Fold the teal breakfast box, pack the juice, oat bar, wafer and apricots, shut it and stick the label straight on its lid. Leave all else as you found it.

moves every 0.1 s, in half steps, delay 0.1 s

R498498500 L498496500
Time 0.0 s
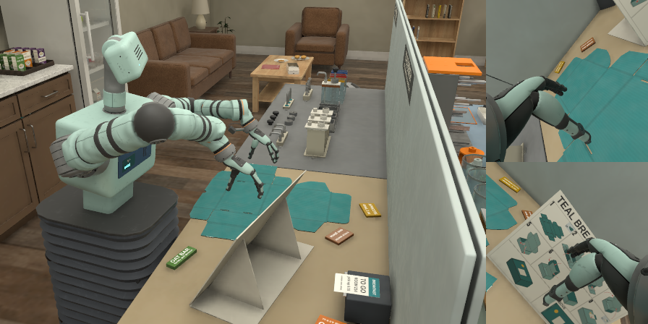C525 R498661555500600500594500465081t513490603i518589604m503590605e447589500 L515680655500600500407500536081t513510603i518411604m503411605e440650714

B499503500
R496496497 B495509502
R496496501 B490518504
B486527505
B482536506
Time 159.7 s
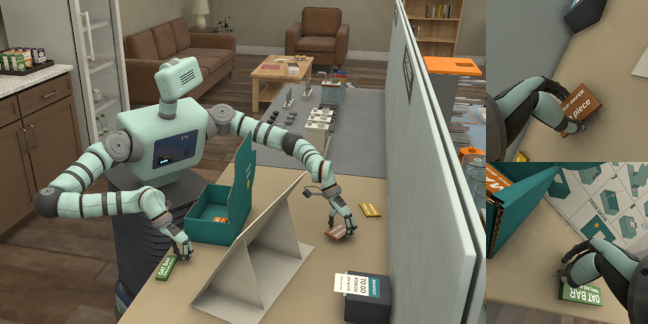C525 R449716551500600500584500446003t514531602i518557604m504538603e355669554 L577710581500600500431500573051t513495605i518432605m504431605e545671672

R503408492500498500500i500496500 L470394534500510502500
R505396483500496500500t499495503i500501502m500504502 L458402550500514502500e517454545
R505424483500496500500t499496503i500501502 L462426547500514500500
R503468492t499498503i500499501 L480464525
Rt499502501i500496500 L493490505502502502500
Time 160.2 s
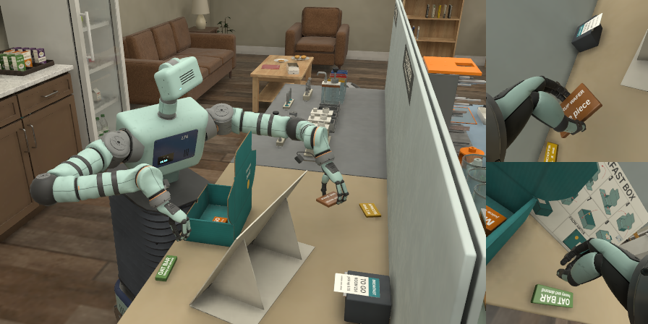C525 R450695548500600500585500448003t513531603i518554605m503540604e355657553 L569685590501600499438501579051t513495605i518432605m504431605e549659682

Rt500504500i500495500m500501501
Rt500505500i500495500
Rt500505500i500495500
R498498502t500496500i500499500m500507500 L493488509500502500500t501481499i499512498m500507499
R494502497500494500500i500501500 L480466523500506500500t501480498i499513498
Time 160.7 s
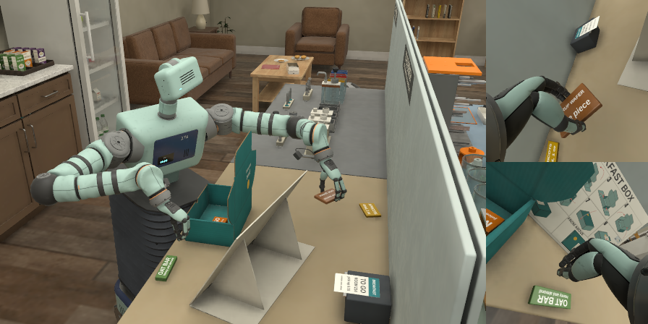C525 R450695548500600500585500448000t513535605i518548605m503542606e355657552 L568684591500600500439500579051t513495605i518432605m504431605e549658682

R491506495500490500500t500496500i500501500m500504500 L466444539500512500500
R487506494500490500500t500495500i500504500m500505500 L453426553500516500500
R487506494500492500500 L448414561500518502500
R489508492498492500500t500494500i500506500m500506500 L446410562502520502500
R491510493498490500500t500497500i500503500m500502500 L446410562502520502500
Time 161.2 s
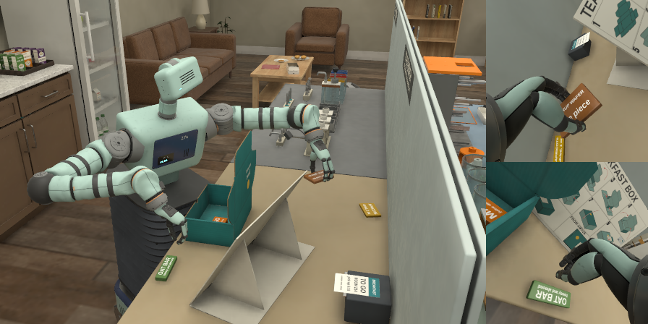C525 R448697546500600501589500454009t513529605i518550605m503550605e352657554 L559669602501600499449501586051t513495605i517432605m503432605e551650692

R489508492500490500500t500494500i500505500m500505500 L446412562502520502500
R489508492500490500500t500497500i500503500m500503500 L446412562502520502500
R489506494500490500500t500494500i500506500m500506500 L446410562500520500500
R489508494500490500500t500497500i500503500m500503500 L448414561500518500500
R489508492500490500500t500494500i500506500m500506500 L455424554502516502500
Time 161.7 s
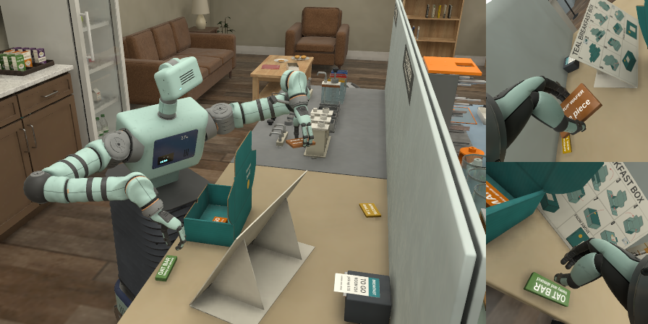C525 R445700544500600500593500463021t513523605i518557605m503556605e349657555 L545645619501600499466501594051t513495605i517432605m503432605e548637705

R489508492500490500500t500497500i500502500m500502500 L465440541502514502500
R489506492500490500500t500494500i500506500m500506500 L480468521
R489508492500492500500t500497500i500502500m500502500 L493490507
R489508492500492500500t500493500i500506500m500506500
R489508494500490500500t500497500i500502500m500502500
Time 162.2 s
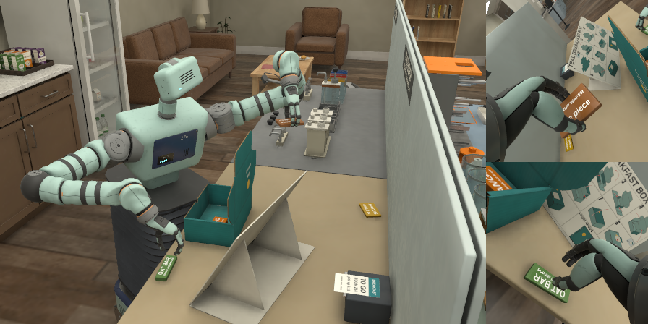C525 R443702542500600500596500471033t513517605i518563605m503563605e347657557 L537633627500600499474501597051t513495605i517432605m503432605e546632709

R489508494498490500500t500494500i500506500m500506500
R489510494498490500500t500498500i500502500m500502500
R491518495500490500500t500494500i500506500m500506500
R493524495500492500500t500497500i500502500m500502500 L500496502
R494530499t500497500i500503500m500503500 Lt500480498
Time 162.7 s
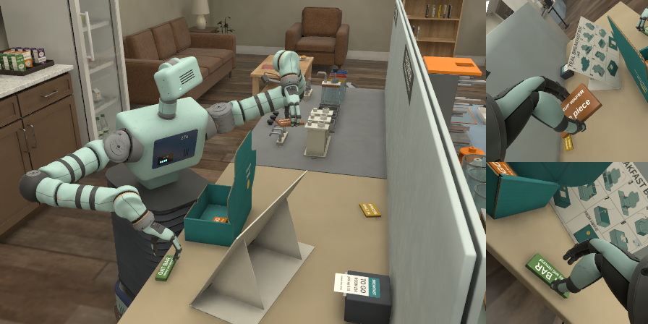C525 R440707539501600500598499482046t512510605i518569605m503569605e345658558 L537633627500600500474500597051t513495605i517432605m503432605e546632709

R496532501
R498530502
R500524502t500504500i500496500m500496500
R500512502t500505500i500495500m500495500
R498502502i500495500m500495500
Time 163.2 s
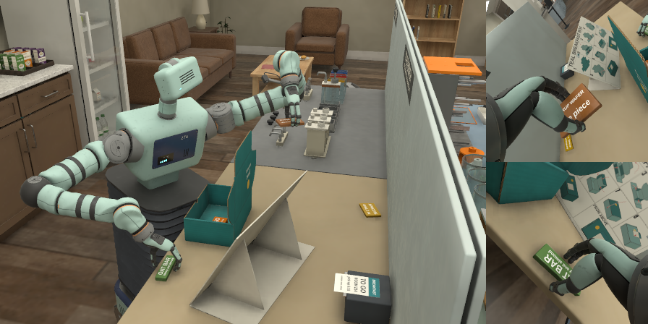C525 R439715539501600500599499483050t512508605i518571605m503571605e345663558 L537633627500600500474500597051t512495605i517432605m503431605e546632709

Rt500505500i500495500m500495500
Ri500495500m500495500
Ri500495500m500495500
Rt500504500i500495500m500495500
Rt500505500i500495500m500495500
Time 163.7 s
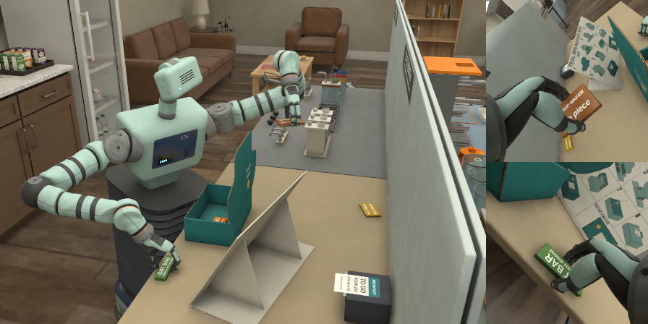C525 R439716539500600500599500483038t512512605i518563605m503563605e345663558 L537633627500600500474500597051t512495605i517432605m503431605e546632709

R500498502500500500500i500495500m500495500
Rt500505500i500494500m500495500
Rt501503499i500498499m500499499
Rt501511498i500494498m500497499
Rt502519496i499490497m500495498
Rt502521495i499488497m500494498
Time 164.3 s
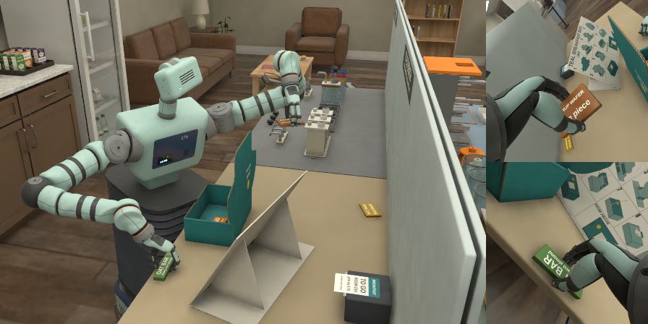C525 R439716539500600500599500483030t512515604i518558605m503558605e345663558 L537633627500600500474500597051t512495605i517432605m503431605e546632709

R500490500t502521495i499487497m500493498
R500462500
R500432500i500487496
R504404501500504500500
R510396500500508500500
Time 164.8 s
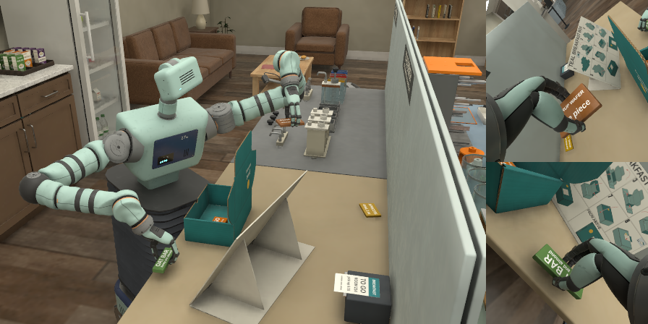C525 R439706538500600500598500483029t513516604i517557605m503558605e345659558 L537633627500600500474500597051t512495605i517432605m503431605e546632709

R515418496500510500500
R516438499500514500500
R514434514500522500500
R505424533500526500500
R490428549500524500500
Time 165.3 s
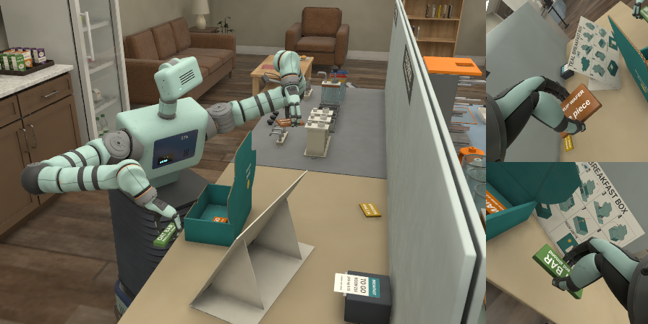C525 R443685540500600500595500468029t513516604i518557605m503557605e348650556 L537633627500600500474500597051t512495605i517432605m503431605e546632709

R484446550500518500500
R489472529500510500500
hold
R498498500
hold
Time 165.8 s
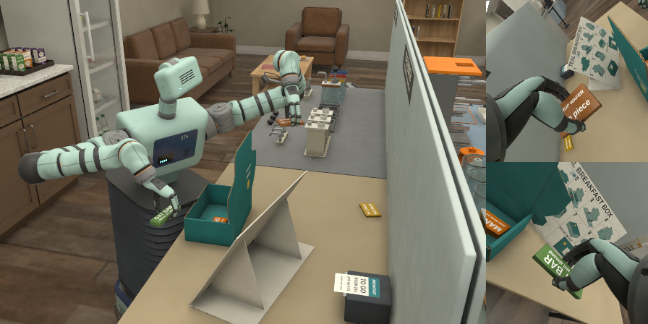C525 R441676547500600500590500457029t513516604i518557605m503557605e347643558 L537633627500600500474500597051t512495605i517432605m503431605e546632709

hold
hold
R497494504t501520495 L497496504
L497498504
hold
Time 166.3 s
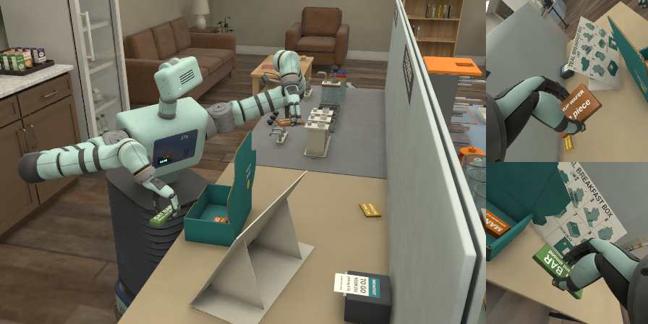C525 R441675548500600500590500457029t512516604i518557605m503557605e347643558 L537633627500600500474500597051t512495605i517432605m503431605e546632709

L498496502
hold
hold
R511500518500498500500 L503504505500490500500
R528506541500494500500 L511512510500474500500
R545510562500492500500 L516518515500460500500
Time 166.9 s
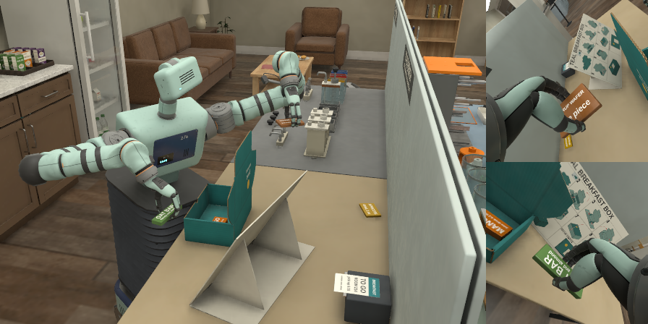C525 R443676550500600500591500458029t512516604i518557605m503558605e348644557 L538634628500600500468500595051t512495605i517432605m503431605e546631709

R557512576500490500500 L520520515500450500500
R562514583500490498500 L522522516500446500500
R564514585500490498500 L522524516500448500500
R561514587500488500500 L518522515500452498500
R561514587500488500500 L514518514500458498500
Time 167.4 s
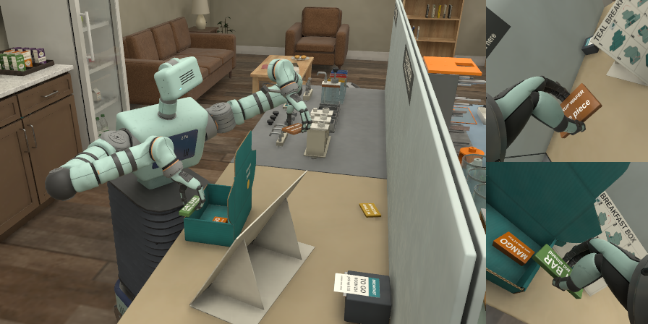C525 R460680571500600500594500467029t512516604i518557605m503558605e369651548 L544641631500600500429500570051t512495605i517432605m503431605e545629713

R560520582500490498500 L509510509500474500500
R557528578500490498500 L501500504500490500500
R540554557502492498500
R519582531
R504584513500498498500e507578509
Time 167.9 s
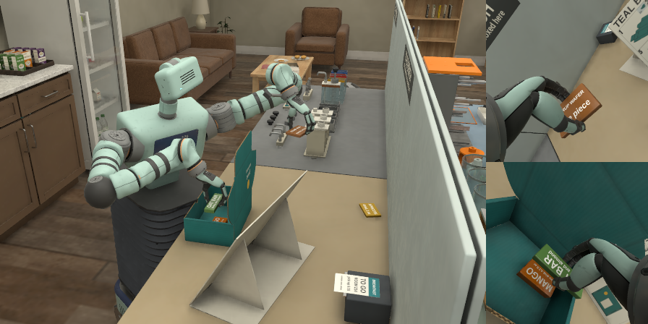C525 R474689589500600500597500475029t512516604i518557605m503558605e395657547 L546643633500600500418500557051t512495605i517432605m503431605e544628713

R498568502e495568509
R496550499
R496534499t501518496i499489497
R498518502500500500500t500508499i500495499m500497499
Rt500499500i500501500m500501500
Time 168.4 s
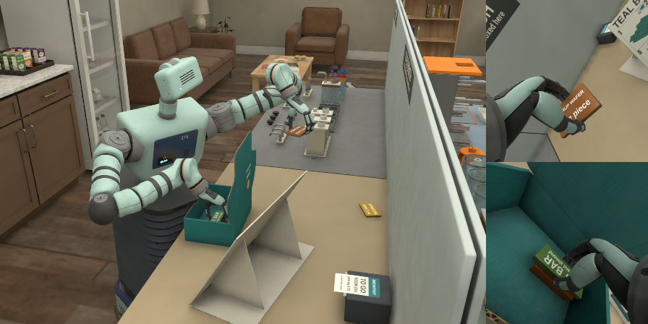C525 R475707591500600500597500476029t512516604i517557605m503558605e395672549 L546643633500600500418500557051t512495605i517432605m503431605e544628713

hold
Rt500499500i500502500m500502500
Rt500498500i500502500m500502500
Rt500497500i500504500m500504500
Rt501493500i500509500m500510500
Rt501496500
